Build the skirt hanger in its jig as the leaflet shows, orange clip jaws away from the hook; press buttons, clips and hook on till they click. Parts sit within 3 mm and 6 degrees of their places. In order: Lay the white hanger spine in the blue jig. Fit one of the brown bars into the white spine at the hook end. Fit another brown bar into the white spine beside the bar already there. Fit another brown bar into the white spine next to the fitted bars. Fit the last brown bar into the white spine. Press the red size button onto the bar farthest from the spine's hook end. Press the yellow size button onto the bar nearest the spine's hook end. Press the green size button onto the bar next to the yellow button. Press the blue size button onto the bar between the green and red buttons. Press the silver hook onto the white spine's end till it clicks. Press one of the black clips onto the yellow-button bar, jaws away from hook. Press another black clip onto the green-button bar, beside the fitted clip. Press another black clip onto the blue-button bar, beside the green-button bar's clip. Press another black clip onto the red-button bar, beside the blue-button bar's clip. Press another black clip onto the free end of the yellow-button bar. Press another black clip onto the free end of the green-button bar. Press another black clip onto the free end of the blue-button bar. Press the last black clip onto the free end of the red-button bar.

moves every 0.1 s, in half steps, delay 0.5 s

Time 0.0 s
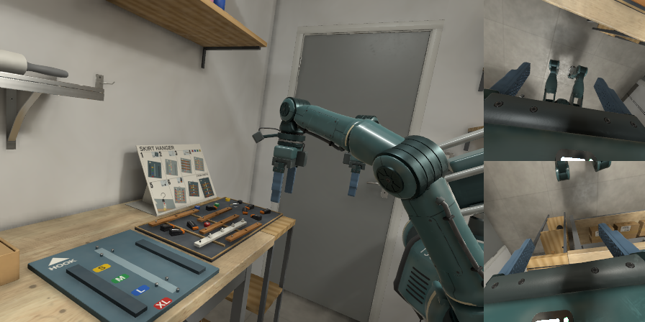C508 R596546469501600500459500409110e655515508 L531545422500600500542500591110e569510360

hold
R500496500 L500496500
R500488500e500488500 L500488500e500488500
R500478500e500476500 L500478500e500476500
R500470500e501466502 L500468500e499466498
R500460500e500460500 L500460500e500460500
R500452500e499458498 L500452500e501458502
R500450500e499458498 L500450500e501460504
R500452500e499458498 L500452500e500460503
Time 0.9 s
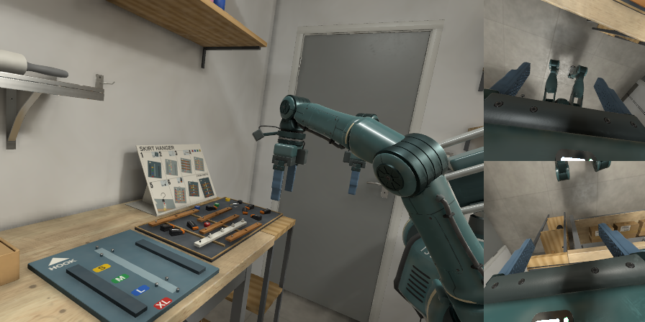C508 R596544469501600500459500409110e655512508 L531542422500600500542500591110e569507360

R500458500e500458500 L501458502e500458500
R500460500e500458500 L500460500e500458500
R500460500e500460500 L500460500e500460500
R500460500e500460500 L500460500e500460500
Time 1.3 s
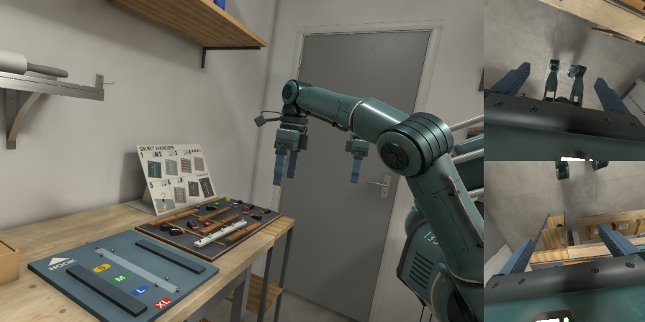C508 R596533469501600500459500409110e655503507 L531532422500600500542500591110e569498360

R500460500e500460500 L500460500e500460500
R500464500e500462500 L500464500e500460500
R500462500e500460500 L500462500e500460500
R500460500e500460500 L500460500e500460500
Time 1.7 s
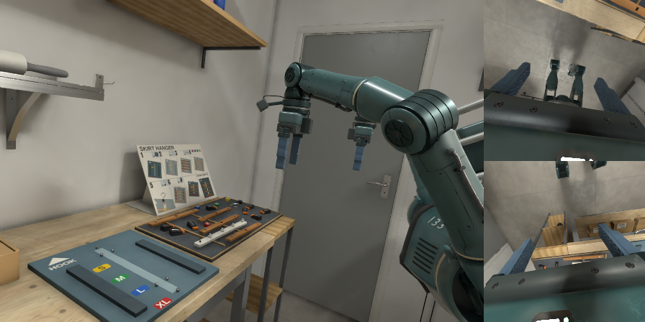C508 R596523469501600500459500409110e655494507 L531522422501600500542500591110e569489361

R500460500e500460500 L500460500e500460500
R500462500e500460500 L500462500e500460500
R500462500e500460500 L500460500e500460500
R500462500e500462500 L500462500e500462500
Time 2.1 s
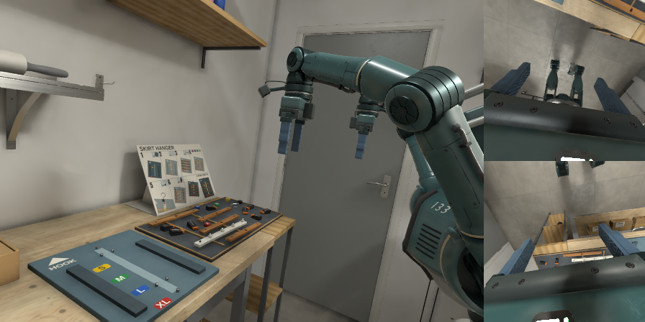C508 R596514469501600500459500409110e655485507 L531513422501600500542500591110e569480361

R500462500e500462500 L500462500e500462500
R500462500e500462500 L500462500e500462500
R500466500e500462503 L500466500e499462498
R500474500e501464504 L500474500e498460494
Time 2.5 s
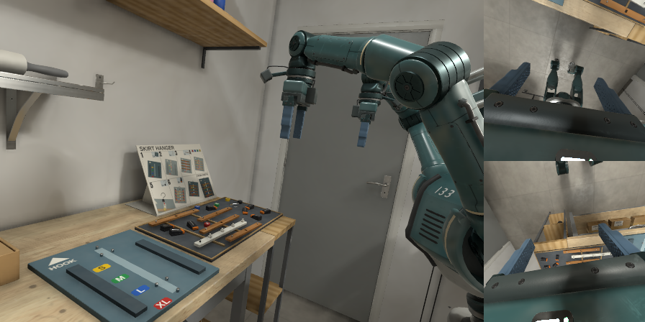C508 R596505469501600500459500409110e655476507 L531504422500600500542500591110e569471361

R500486500e502476503 L500486500e499474496
Re501494502
hold
hold
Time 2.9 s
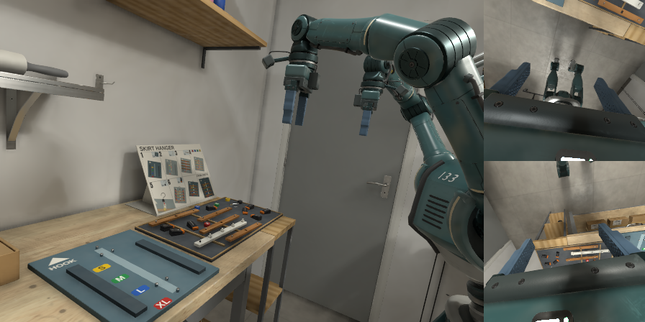C508 R596497469501600500459500409110e655468507 L531496422500600500542500591110e569463360

hold
hold
B504502505
B513507515
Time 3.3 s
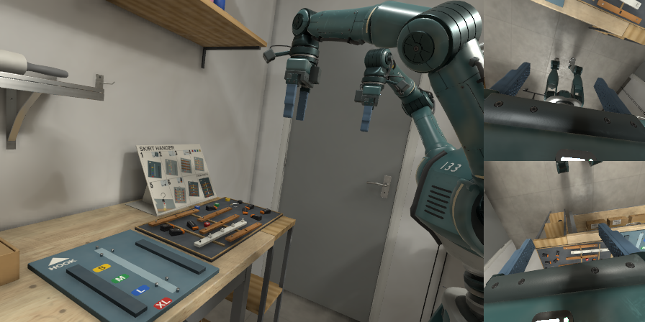C508 R596496469501600500459500409110e655465508 L531495422501600500541500591110e569460360

B523514527
B532520539
B540525549
B546529556
B551533562
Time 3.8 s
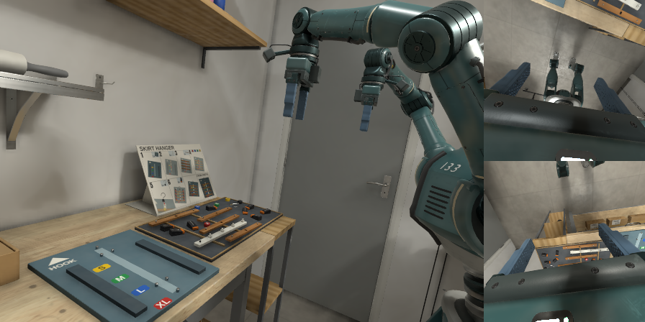C508 R593496468500600500461500408110e651465508 L529495420500600500540500592110e567460358

B552534564
B553535565
B552534564
B547531559
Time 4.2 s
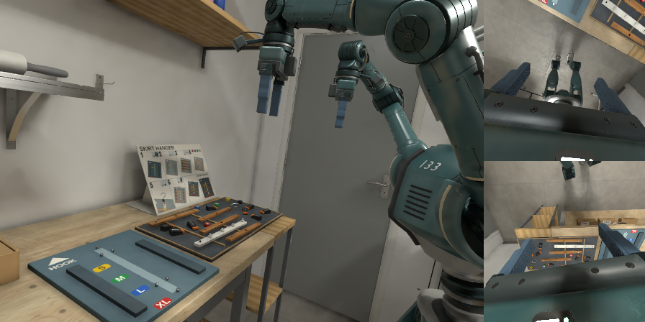C508 R559496453501600500477500403110e615465504 L504495395500600500524500597110e554460343

B542528554
B536523545
B527516533
B518510522
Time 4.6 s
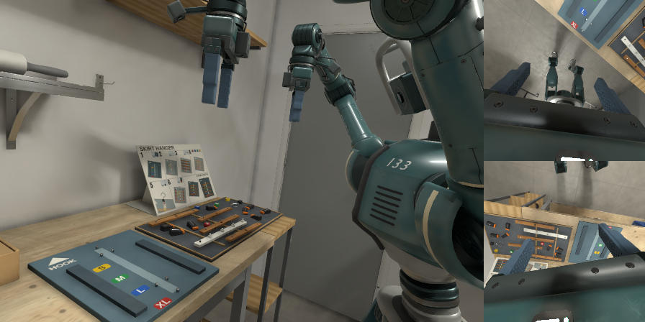C508 R526496432501600500494500400110e568465490 L482495365501600500506500600110e540460320

B508505510
hold
hold
hold
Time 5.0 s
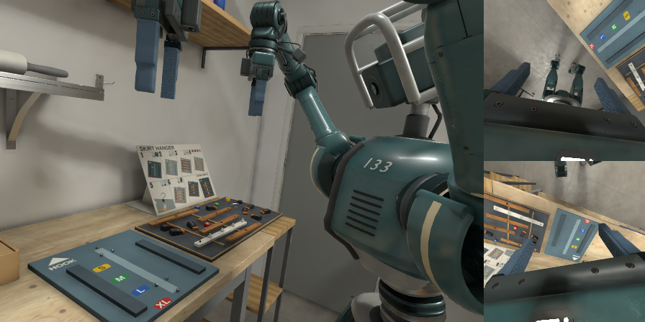C508 R503496410501600501508501400110e536465474 L469495338501600500492500600110e533460303

hold
hold
hold
hold
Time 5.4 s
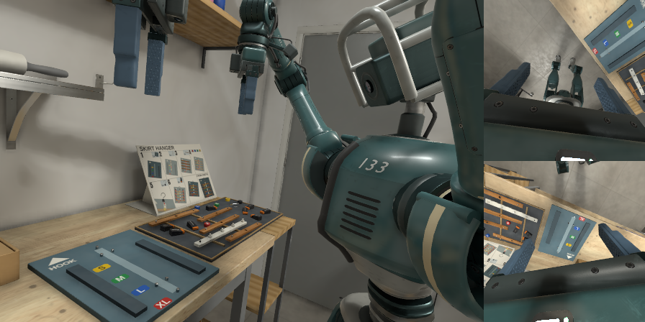C508 R502496408501600500510500400110e533465472 L469495335501600500491500600110e532460300

hold
hold
R499518516500502500500
R497538535500508500485
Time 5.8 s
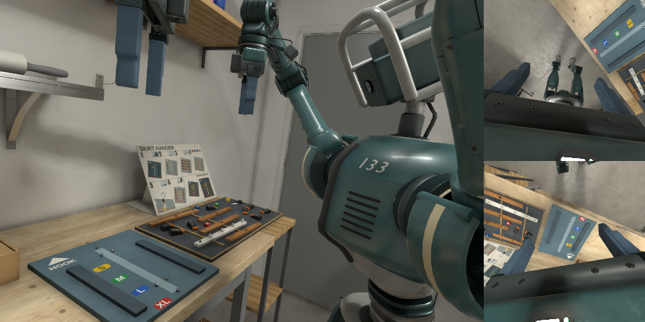C508 R501496408501600500510500400110e533465472 L468495335501600500491500600110e532460300

R495562559500528500500
R495578575500550500472e512560569
R494588580500564500500e516574573
R493592583500568500476e515588572
R493592586500570500500e522596569
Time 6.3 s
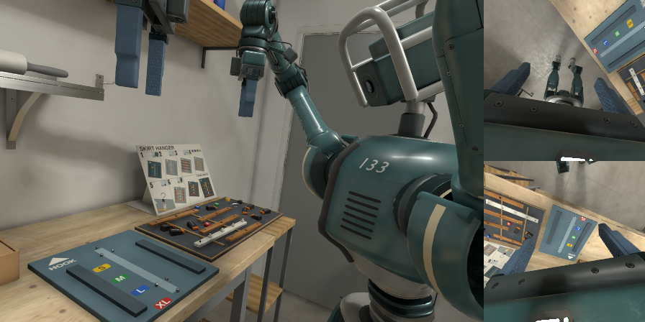C508 R501500412501600500507500400110e533468476 L468495335501600500491500600110e532460300

R493592586500570500479e526602560
R493594586500572500500
R495592585500570500480
R495592585502570499500
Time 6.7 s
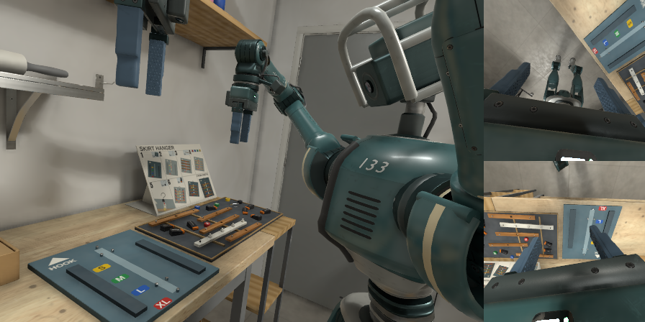C508 R499522431501600500457500410069e537484491 L468495335501600500491500600110e532460300

R493592586502570499500
R493592586503570500500
R495590585501570502500e560572509
R495592585501570502500e560550502
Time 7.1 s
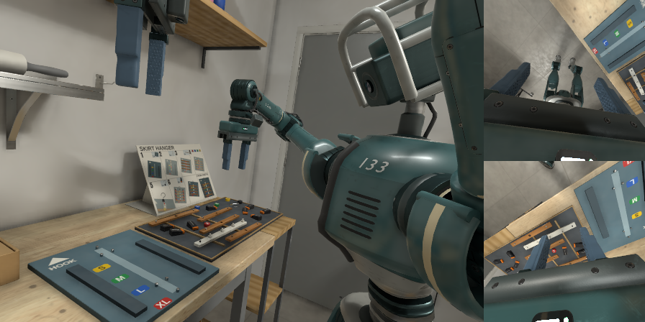C508 R498540448500600499420500440044e544507503 L468495335501600500491500600110e532460300

R495596585502570499500e553536500
R492596572503566500500e540518500
R494598558501562502500
R497582535501546502500
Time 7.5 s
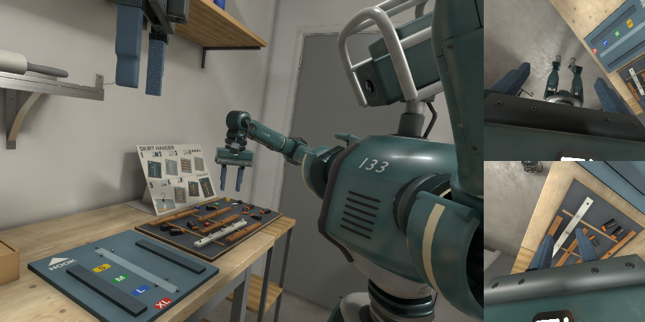C508 R497561467500600499401500489039e557527507 L468495335501600500491500600110e532460300

R497558512501528502500
R498530501
R499508498
R499500498500500500500
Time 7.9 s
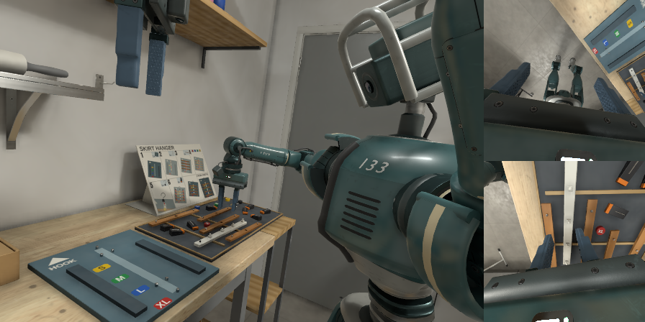C508 R496585484501600500410501544039e567532507 L468495335501600500491500600110e532460300

hold
R499502498
R499516498
R499534498
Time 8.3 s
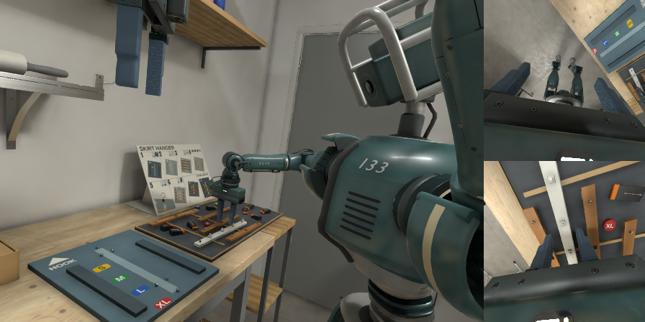C508 R496591484500600500414500552039e567531507 L468495335501600500491500600110e532460300

R500540500e491486502
R500538500e491484502
R500526500e494486502
R500516500
hold
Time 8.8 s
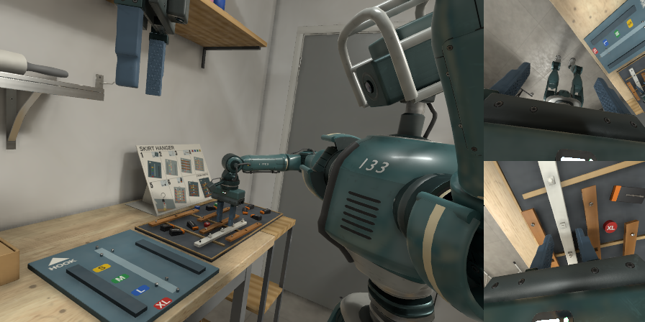C508 R495594484500600500414500552039e566531507 L468495335501600500491500600110e532460300

R500502500
R500500500497500500476
hold
R500500500500500500500
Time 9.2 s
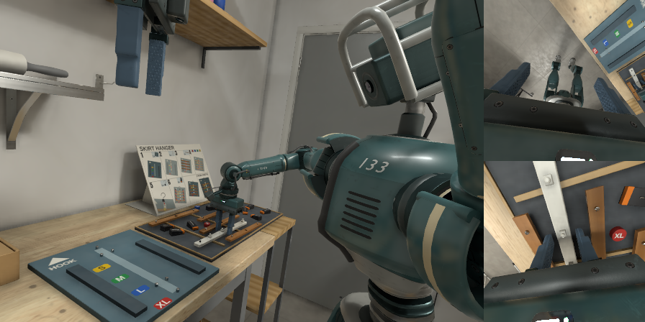C508 R495601484501600500414500552039e564528507 L468495335501600500491500600110e532460300

hold
hold
hold
hold
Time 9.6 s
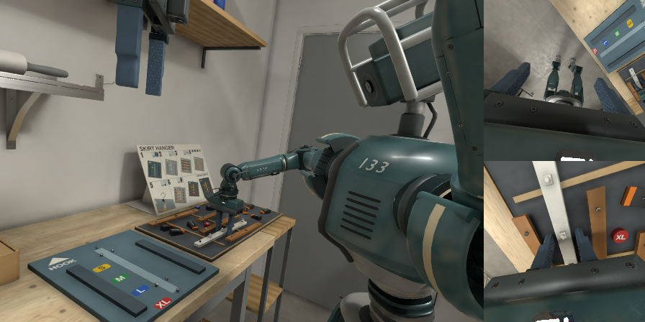C508 R495601484501600499414501552028e564528507 L468495335501600500491500600110e532460300

hold
R500478500500502500500
R496454495500506500500
R480434475500522500500
R461428449500540500500
R443448426500550500500
R429474408500554500500
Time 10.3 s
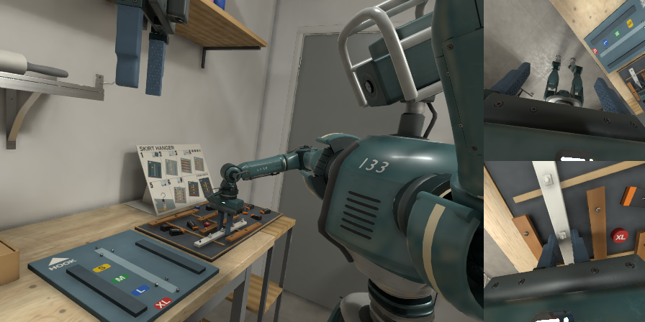C508 R495599484501600499415501552023e565528507 L468495335501600500491500600110e532460300

R424492402500556500500
R426498403498556501500e384458461
R426500403498556501500
R424500402500556503500
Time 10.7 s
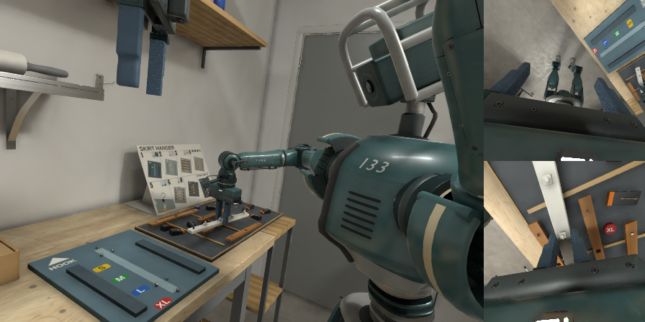C508 R488586474500600499431501573023e555524507 L468495335501600500491500600110e532460300

R427500402500556503500
R426500403498556501500
R424502402500556500500e409488411
R427506405500556500500e421488407
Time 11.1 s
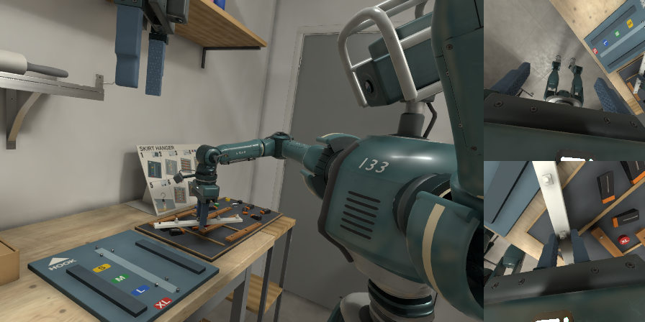C508 R473585455501600500463501593023e528515498 L468495335501600500491500600110e532459300

R432520411500554503500e432504408
R441538424500550503500
R465550454498538501500
R486548485498522501500
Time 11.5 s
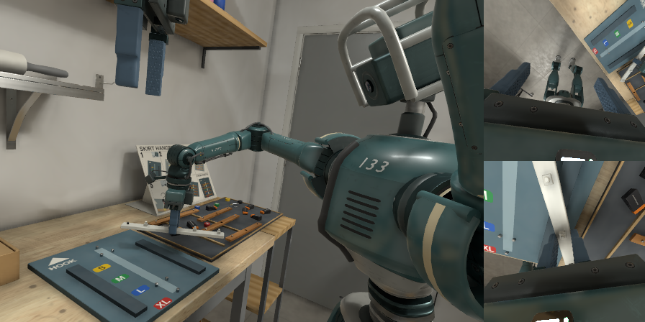C508 R457585433501600500505500600023e506512481 L468495335500600500491500600110e532459300

R497530502
R500510503501502502500
hold
hold
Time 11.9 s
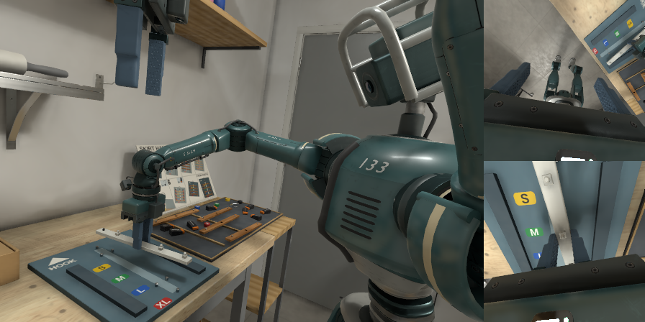C508 R443591414500600500543500590023e494515463 L468495335501600500491500600110e532460300

R503504500499500498500
R504510499
R502514499
R500514500
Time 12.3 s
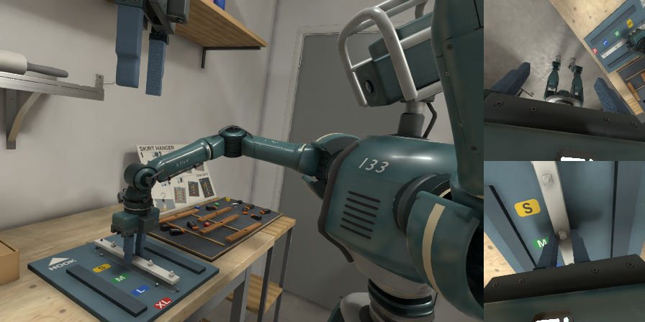C508 R442596414500600500549500587023e494517463 L468495335501600500491500600110e532460300

R500512500
R500510500
R500508500
R500508500
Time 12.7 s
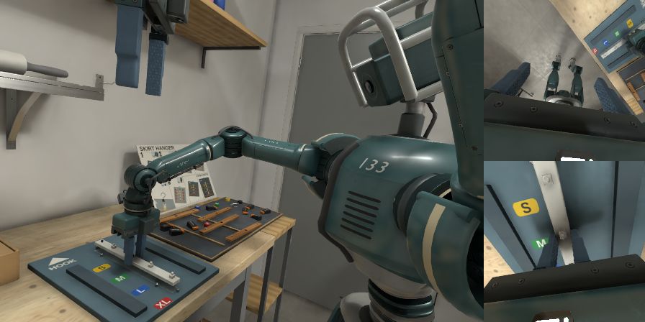C508 R443598414500600500549500587023e494518463 L468495335501600500491500600110e532460300

hold
hold
R500500500500500500514
hold
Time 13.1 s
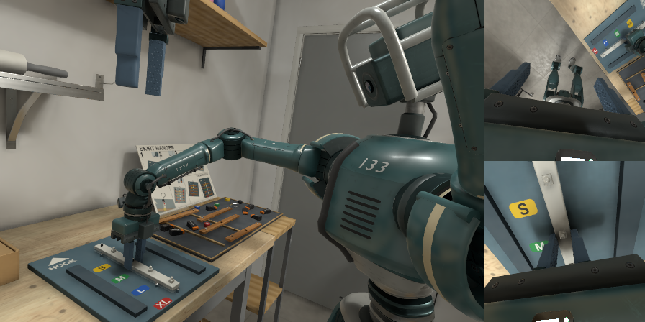C508 R443601413500600500549500587023e493519462 L468495335501600500491500600110e532460300

hold
hold
hold
hold
